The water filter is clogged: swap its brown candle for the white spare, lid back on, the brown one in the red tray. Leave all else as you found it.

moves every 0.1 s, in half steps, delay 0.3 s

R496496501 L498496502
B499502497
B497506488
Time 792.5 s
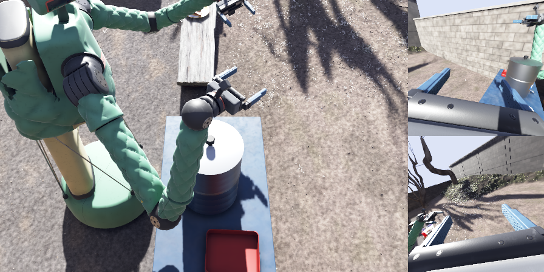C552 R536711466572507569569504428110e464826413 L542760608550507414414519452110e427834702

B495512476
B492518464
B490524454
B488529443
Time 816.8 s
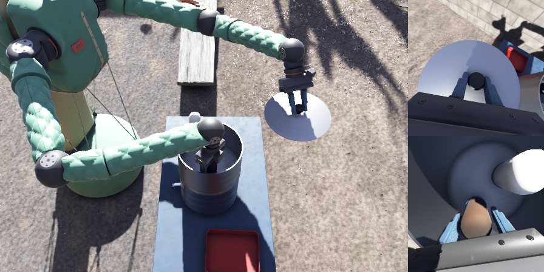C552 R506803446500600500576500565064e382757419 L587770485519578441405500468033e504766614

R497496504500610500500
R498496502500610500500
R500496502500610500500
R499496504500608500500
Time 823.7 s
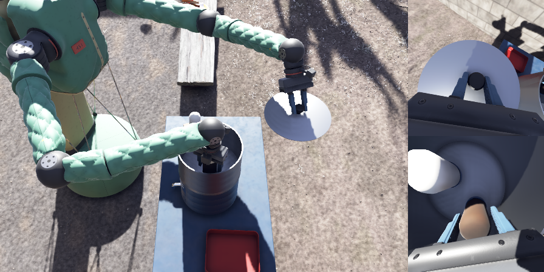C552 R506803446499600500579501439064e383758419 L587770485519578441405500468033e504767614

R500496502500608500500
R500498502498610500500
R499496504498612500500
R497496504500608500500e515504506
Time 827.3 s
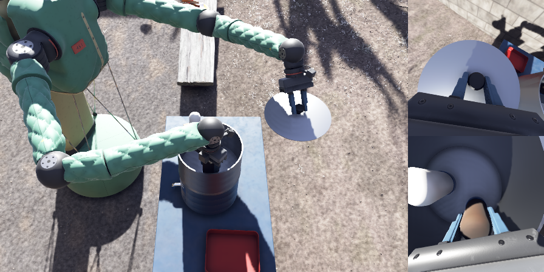C552 R506802446500600500588500453051e382758419 L587770485519578441405500468033e504767614

R500490500500390500500
R500490500500388500500
R500488498500392500500e517496507
R500486498500390500500
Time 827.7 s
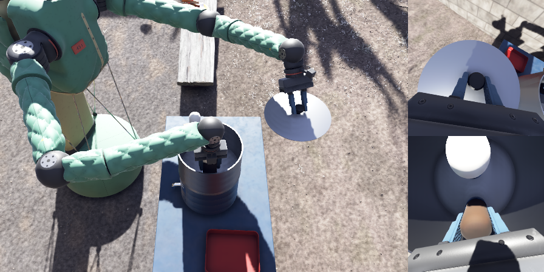C552 R506802446499600500594500534051e382758419 L587770485519579441405500468033e504767614

R502486500500396500500
R502486500500438500500
R500492502
hold
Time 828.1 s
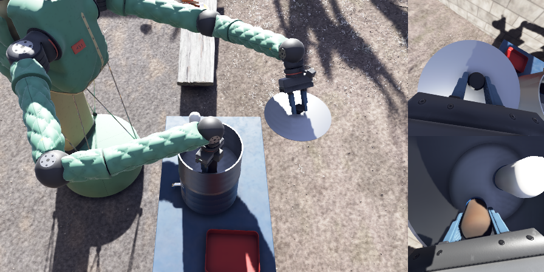C552 R506801446499600500540500592051e383757419 L587770485519578441405500468033e504767614

R497494504498500500500
hold
R500492502500502500500
R500490502500506500500
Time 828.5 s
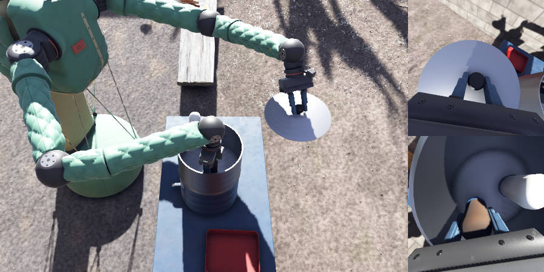C552 R506801446499600500531501595051e383757419 L587770485519579441405500468033e504767614

R499486504500510500500
R497482504500516500500
R498474502500524500500
R498464502500532500500
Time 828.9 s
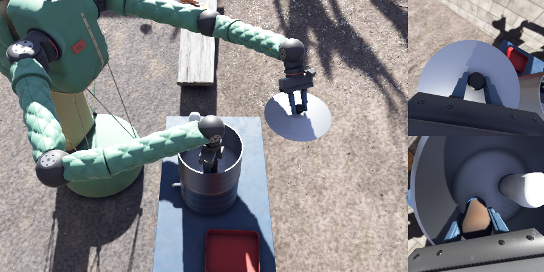C552 R506800446499600500535501594051e383756419 L588770485519579441405500468033e504767614

R499454504500536498500
R501448504500536498500
R502440500500538498500
R502434498501538496500
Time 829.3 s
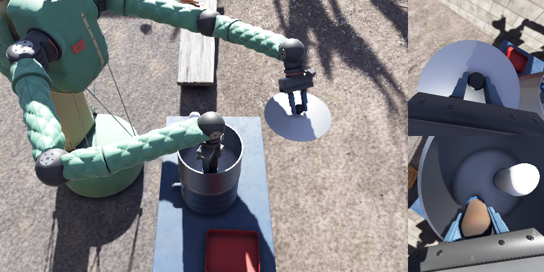C552 R506794446500600500555500584051e383754419 L587770485519579441405500468033e504767614

R505432497501536492500
R509428495502534490500
R514432490502532486500e509480505
R517436482505532483500
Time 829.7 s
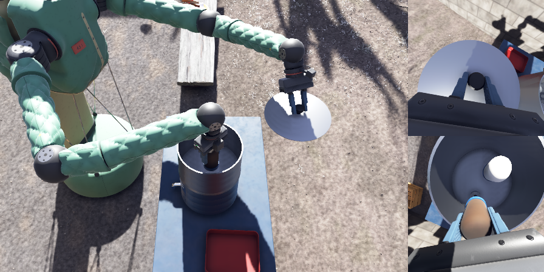C552 R507781445503600501576497565051e383749419 L587770485519578441405500468033e504767614

R518446474505532479500
R521458469505530479500
R522466461508528477500
R525478455508526475500
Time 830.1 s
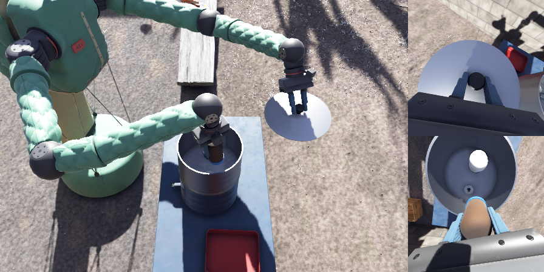C552 R511768441516599502589485543051e381745419 L587770485519578441405500468033e504766614

R524492451508526475500
R524502449510526475500
R524516447510526475500
R524530447512524474500
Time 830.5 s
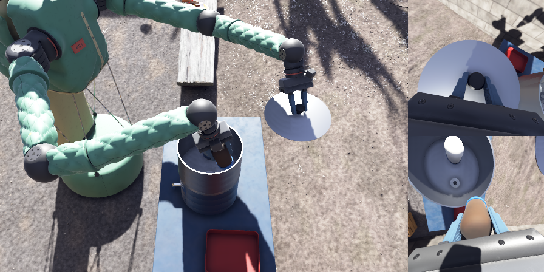C552 R517764431533594503591467523051e377747417 L587770485519579441405500468033e504766614

R522542447512524474500
R521554445514524474500
R522562447516522474500
R520570448516522476500
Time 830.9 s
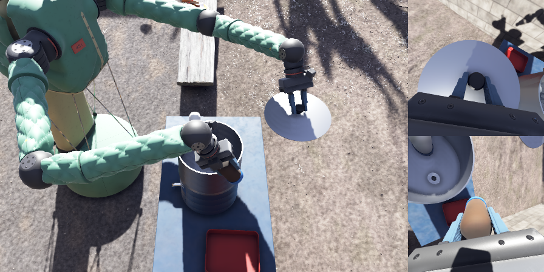C552 R523771418551586503586449502051e371755415 L587770485519579441405500468033e504766614

R518578450518522476500
R518582452520522477500e497558504
R516586452520520477500e501560506
R515590456521520479500e509562509
